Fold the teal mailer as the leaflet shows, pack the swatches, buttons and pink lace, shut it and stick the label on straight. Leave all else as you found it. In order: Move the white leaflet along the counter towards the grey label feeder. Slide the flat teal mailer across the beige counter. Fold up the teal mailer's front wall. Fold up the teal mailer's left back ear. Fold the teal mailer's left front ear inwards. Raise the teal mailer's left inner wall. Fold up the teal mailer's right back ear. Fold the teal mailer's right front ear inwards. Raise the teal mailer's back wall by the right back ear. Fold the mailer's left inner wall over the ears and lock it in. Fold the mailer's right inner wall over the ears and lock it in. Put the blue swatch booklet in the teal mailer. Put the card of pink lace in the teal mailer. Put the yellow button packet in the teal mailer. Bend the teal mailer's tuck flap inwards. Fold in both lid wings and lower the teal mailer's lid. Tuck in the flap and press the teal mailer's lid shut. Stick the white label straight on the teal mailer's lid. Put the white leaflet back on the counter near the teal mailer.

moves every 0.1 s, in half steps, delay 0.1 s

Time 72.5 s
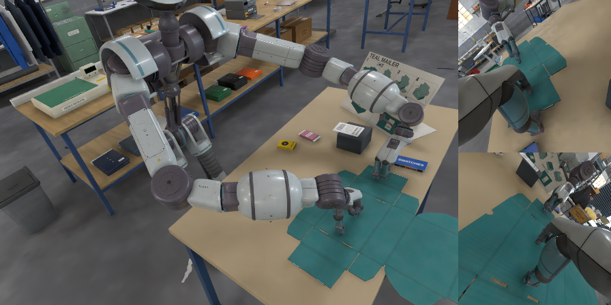C536 R568711415512598487571500570058t521504653i522610655m508555593e435642408 L618715472497600496569505572029t524477635i525410636m509445593e573627567

Ri503505500 L490478484t500499499i499496501
Rt505505500 L489470483t500494498i500503499m500500498
Ri502505500 L483468480t500489497i501508498m500501496
Ri502505500 L478464473t501484495i502512496
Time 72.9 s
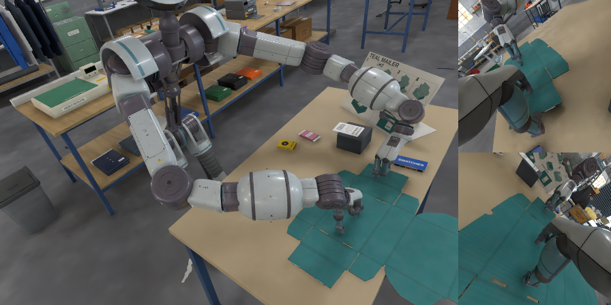C536 R568711415512598487571500570058t521504653i522610655m508555593e435642407 L617711471497600496569505572034t524480636i524407637m509445593e574624569

L471462465t500495497i500499499m500500502
Rt505507501 L464466457t500495496
Rt505508501i501505500 L456474450t499495497e503486490
L454490449e502492483
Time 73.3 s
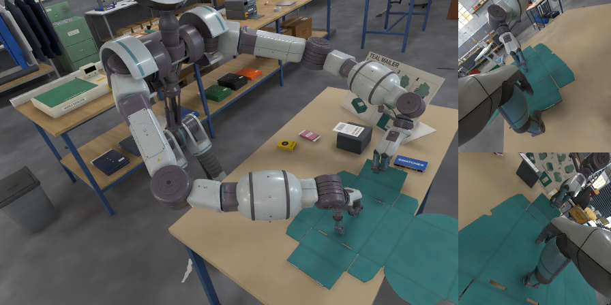C536 R568711415513598487571500570061t522502653i522612655m508555593e435643408 L613702466498600496569504572029t526478634i525412635m509446592e575621571

Rt505508501 L461504453t499496499i500499500
Rt505508501 L495516488
Ri501502500 L534520526t498501502
Ri501501500 L552530547
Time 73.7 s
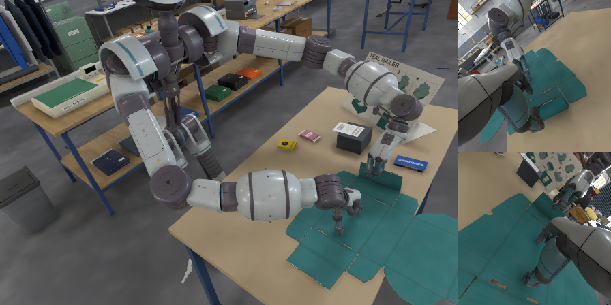C536 R567711415512598487571501570060t521504653i522615655m508555593e435642408 L606699460498600497569504572023t526470629i525409635m509446593e575620570

Ri501500500 L552538547t498503503
L544532541t498503503e499506502
Ri501500499 L539514534t499502502e503498504
Rt505509501 L527502521t501501501e503494504
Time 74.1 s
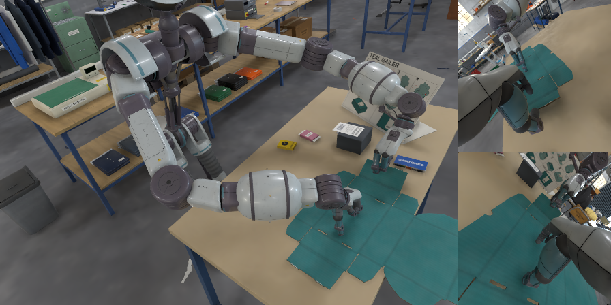C536 R567711415512598487571500571061t521503653i522613655m508555593e435642408 L615704469496600496569505572026t523473632i525409635m509446593e575622571

Ri500499500 L512504508502500501500
hold
Rt505510501i500498501
hold
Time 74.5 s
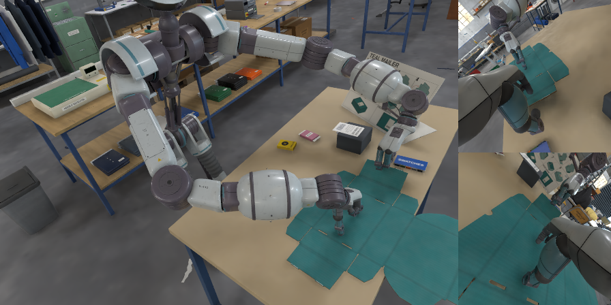C536 R568711415512598487571501571061t522503653i522613654m508555593e435642408 L619704472496600496569505572027t524475633i525409635m509446593e575621571

Rt505511501
L503508499
Ri500497501 L503512499
hold
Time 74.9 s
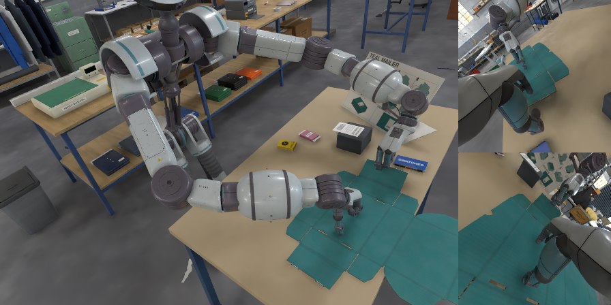C536 R567711415512598487571501571061t522503653i522613654m508555593e435642408 L619704472496600496569505572027t524475633i525409635m509446593e575621571

L504508497
Rt504512501i500496500
hold
hold
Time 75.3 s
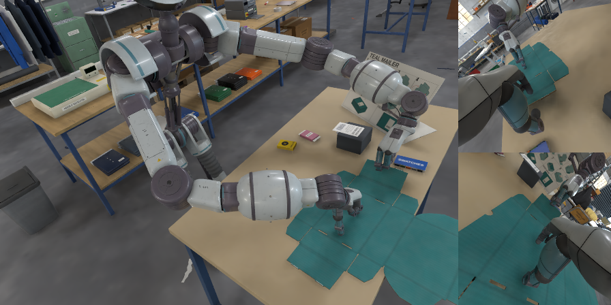C536 R567711416512598487570501571061t521503653i521613654m508555593e435642408 L619705472496600496569505572027t524475633i525409635m509446593e575621571

Rt504513500 L503504499495500502500
Ri500496500 L504504502487500504500
Rt504514500i500495500 L503504504478502509500
L503502504469502511500
